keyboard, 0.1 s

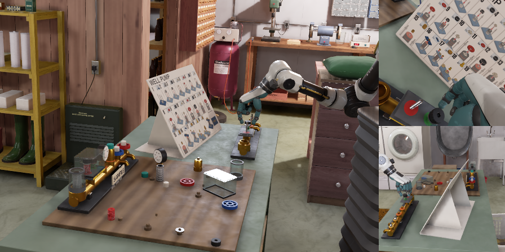R 246 490 1785, 0 100 1, -98 0 20, 16, tips 15 25 124, 15 69 126, 6 43 73, -10 41 64, -22 40 57. Base. Camera 1482, 1 28 96, 100 -4 0

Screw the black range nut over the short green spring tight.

> r1 q9 ring 0 0 2 little 1 0 2
